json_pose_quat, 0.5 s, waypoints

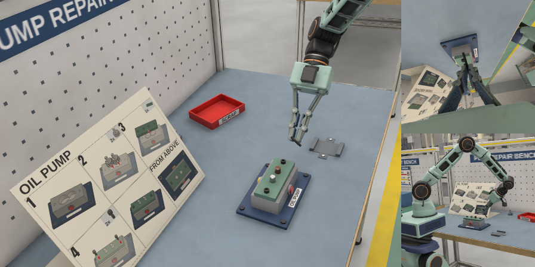R 427 -145 129, 1 71 -71, -100 -2 -3, 5. Base. Camera 194 620 702, 47 -68 -57, -86 -50 -11
{"arm": {"position": [0.427, -0.145, 0.129], "rotation": [0.278, -0.664, 0.642, 0.263], "gripper": 0.005}, "base": [0.000, 0.000, 0.000]}

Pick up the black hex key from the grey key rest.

{"arm": {"position": [0.455, -0.073, 0.136], "rotation": [0.410, -0.826, 0.350, 0.166], "gripper": 0.000}}
